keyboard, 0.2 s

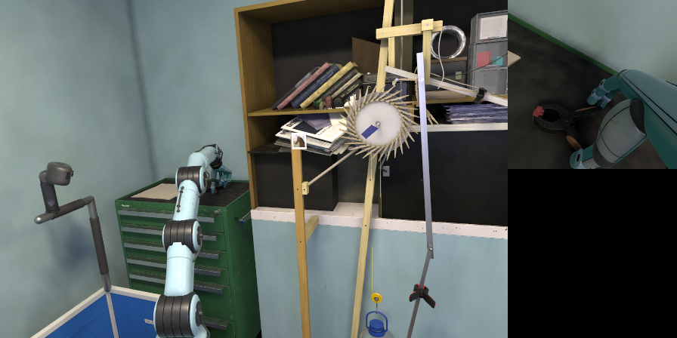R -240 533 1902, -15 99 7, 40 0 91, 85, tips 18 2 148, 29 103 149, 8 106 149, -12 49 71, -26 49 63. Camera 1512, -2 23 97, 100 8 0

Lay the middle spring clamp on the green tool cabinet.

> z20 thumb 0 -7 1 index 0 7 0 middle 0 12 0 ring 0 -1 6 little 0 -1 3
